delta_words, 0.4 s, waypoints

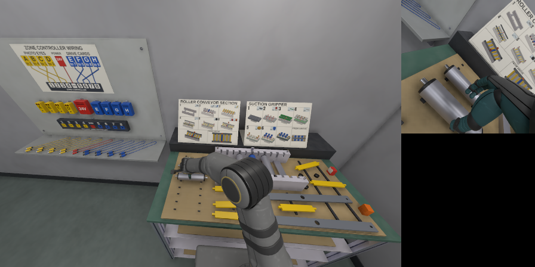R -55 636 478, 0 100 0, 7 0 100, 56, tips 12 5 105, 18 73 106, 3 74 105. Base. Camera 714, 0 60 80, 100 0 0

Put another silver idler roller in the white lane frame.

R down 26 close 1t500500500i500500500m500499500
